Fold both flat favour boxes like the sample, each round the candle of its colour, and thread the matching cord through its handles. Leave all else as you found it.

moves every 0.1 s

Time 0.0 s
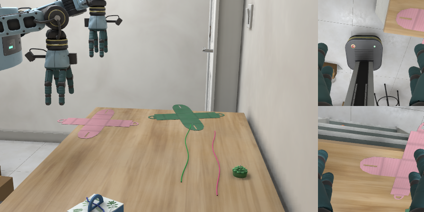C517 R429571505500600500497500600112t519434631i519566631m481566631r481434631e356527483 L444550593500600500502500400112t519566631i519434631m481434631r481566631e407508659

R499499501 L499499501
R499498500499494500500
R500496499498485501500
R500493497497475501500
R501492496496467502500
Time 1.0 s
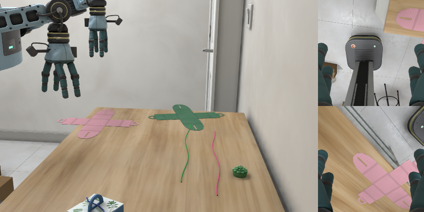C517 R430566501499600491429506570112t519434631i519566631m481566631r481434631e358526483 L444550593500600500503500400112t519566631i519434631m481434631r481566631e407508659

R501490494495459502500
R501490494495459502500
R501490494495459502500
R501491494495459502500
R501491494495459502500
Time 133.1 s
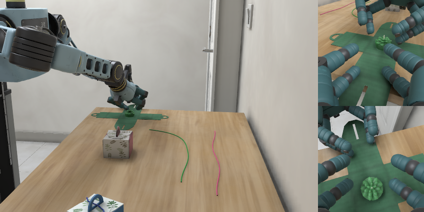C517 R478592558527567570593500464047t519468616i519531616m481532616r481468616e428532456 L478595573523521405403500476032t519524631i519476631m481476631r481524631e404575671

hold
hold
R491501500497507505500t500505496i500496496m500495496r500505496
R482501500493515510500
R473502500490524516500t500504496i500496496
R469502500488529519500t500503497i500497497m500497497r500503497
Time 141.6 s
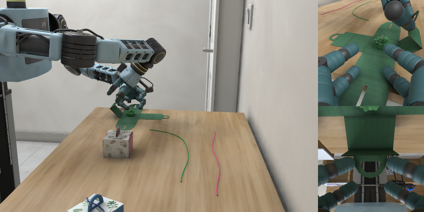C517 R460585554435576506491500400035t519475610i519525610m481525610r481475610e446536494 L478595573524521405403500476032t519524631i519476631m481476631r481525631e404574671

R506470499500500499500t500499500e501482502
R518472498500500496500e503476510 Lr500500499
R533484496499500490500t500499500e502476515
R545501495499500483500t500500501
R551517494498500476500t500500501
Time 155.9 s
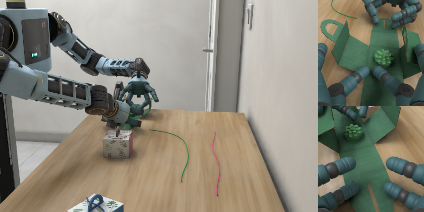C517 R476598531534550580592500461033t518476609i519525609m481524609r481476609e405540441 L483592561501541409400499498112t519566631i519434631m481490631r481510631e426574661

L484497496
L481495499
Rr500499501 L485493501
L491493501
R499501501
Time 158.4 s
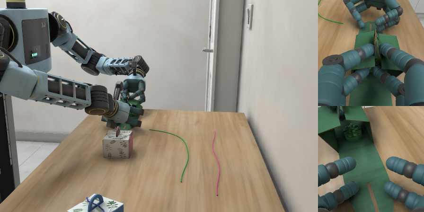C517 R477598531534550580592500461033t518476609i519525609m481524609r481476609e405540441 L477590559492541409400499508002t518516634i519498630m481490631r481510631e425573662

Lt501483492i500495499
Rr500499500 Lt500495498i500498500
Rr500499500 L500500499499500499500t499507503i500503500
Rr500500499 Lt499511504i500504500m500499500r500501500
Rr500501500
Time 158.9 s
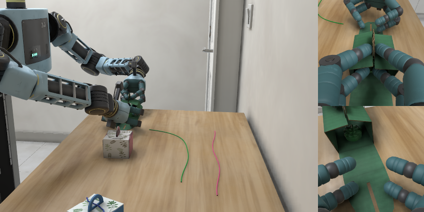C517 R477598531534550580592500461033t518476609i519525609m481524609r481476609e405540441 L477590559492540409400500508004t518515633i519495630m481490631r481510631e425573662

Rr500501500
Lm500499500
hold
hold
Lt501487497i500501501m500505500r500494500
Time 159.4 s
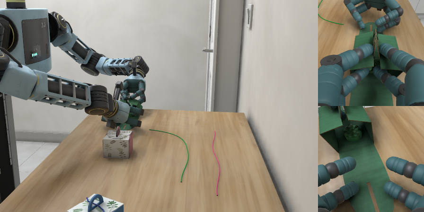C517 R476598531534550580592500461033t518476609i519525609m481524609r481476609e405540441 L477590559493540409400500508006t518518634i519495630m481489631r481511631e425573662

hold
Rm500500501 Lt500494498i500498501m500505500r500494500
L500500500501500500500t500495497i500507496m500505497r500495497
Lt500489494i500518489m500515491r500485491
Lt500482491i500527483m500524485r500476484
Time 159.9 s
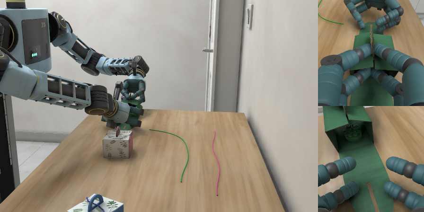C517 R476598531534550580592500461033t518476609i519525609m481524609r481476609e405540441 L477590559493541409400500508000t519509631i519495630m481494630r481505631e426573662

L499500500t500481491i500528482m500525484r500475484
hold
Li500525483r500476484
Lt500482490
R498500500t500505500i500495500m500495500r500505500
R497497495
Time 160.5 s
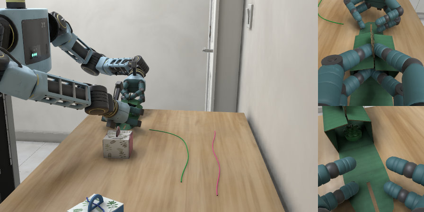C517 R476598531534550580592500461032t518476609i519524609m481524609r481476609e404540441 L477590559493541409400500508000t519509631i519497630m481495630r481505630e426573662

R496494485t500505499i500495500m500494499r500505500
R496494468t500505500i500495500m500495500r500505500 L499497501499500500500
R495496457t500503498i500497498m500496498r500503498 L499494501497500500500
R495500460500499500500t500501500i500499500m500499500r500501500 L499491502495500500500
R496502472t500503499i500496498m500496498r500504498 L499489503492500501500t499486493i500521487m500520488r500480488
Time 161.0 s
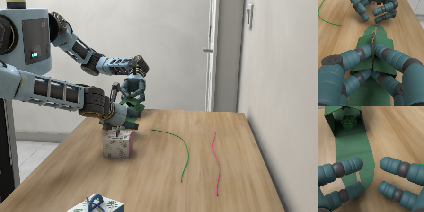C517 R475596518533550580592500461018t518484608i519517608m481517608r481483608e396539438 L477588559493539408400500508000t519508631i519497630m481495630r481505630e425573662

R498503486t500500501i500500501m500499501r500500501 L500488505490500501500t499491497i501514493m500512494r500488494
Rt500502499i500497499m500496499r500503499 L500490505490500501500t500493498i501513494m500510495r500490495
R500502499t500499501i500500501m500501501r500499501 L500493504493500500500t500492497i501513493
L499497502496500500500i501513493
Rr500499501 Li501513493
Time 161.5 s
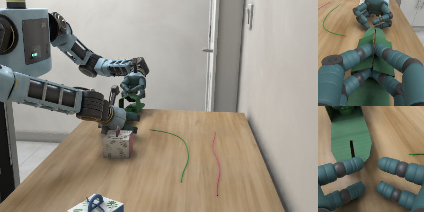C517 R475597515533550580592500462015t518485609i519516608m481515608r481485608e395539437 L477585560492528404400500508000t518510632i519497630m481494630r481505630e423575662

hold
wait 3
R499499501
R498499502 L499499501
hold
hold
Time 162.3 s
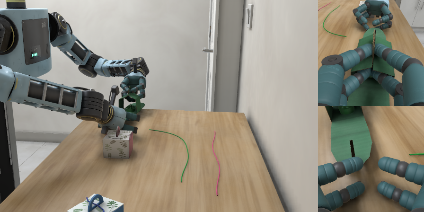C517 R475597515533550580592500462016t518484609i519516609m481516609r481484609e395539437 L477584560492528404400500508000t518510632i519497630m481494630r481505630e422575662

hold
R501499510 L498500500500497500500
R502500520 L497500500500494500500
R502500529501500500500 L497500500500493500500
R502497531 L498501501500495500500
R501486524 L498505500503497500500
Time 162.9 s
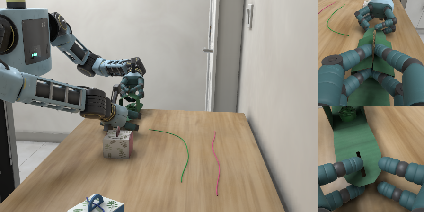C517 R476597523533550580592501462016t518484609i519516609m481516609r481484609e399541439 L477585560498528404400500502000t518510632i519497630m481494630r481505630e420575664

R500474517 L499510498506499500500
R499465515500497499500 L499512496509500500500
R499461518500493499500 L499513496510500499500t500492497i501514493
R500462525500489500500 L499511497509500499500
R500465531500488500500 L499509499507500500500
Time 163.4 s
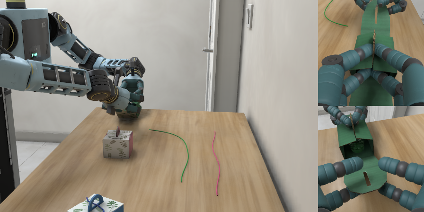C517 R476585530528550582595500467016t518484609i519516609m481516609r481484609e402537440 L476590559499538407400500501000t518510632i519497630m481494630r481505630e422573664

R500471536500488500500 L499506499505500500500
R500476540500488500500
R500483541500487500500e535495519 L499502499503500500500t500490496i501515492m500512494r500488494
R500489540500488500500 Lt500488495i500517490m500515492r500485492
R501495536500490500500 Lt501486494i500519488m500518491r500482490
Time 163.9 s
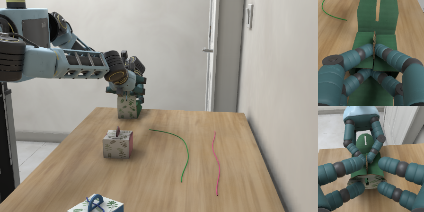C517 R476575546513550586599500485016t518484609i519516609m481516609r481484609e415535446 L477591559499543410400500501000t518510632i519498630m481494630r481505630e424572664

R500499531500492500500 Lt501484493i500522486m500520489r500480488
R500501523 Lt501483491i500524484m500522486r500477486
R500501516 Lt500481490i500525482m500524484r500475484
R500501509
Lm500524485
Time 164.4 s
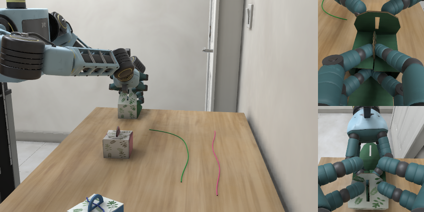C517 R476576556507550586600500492016t518484609i519516609m481516609r481484609e423535452 L477591559499543410400500501000t518510632i519498629m481495630r481505630e424572664

R499500501
hold
hold
hold
R496502502 L498500500
R494503505
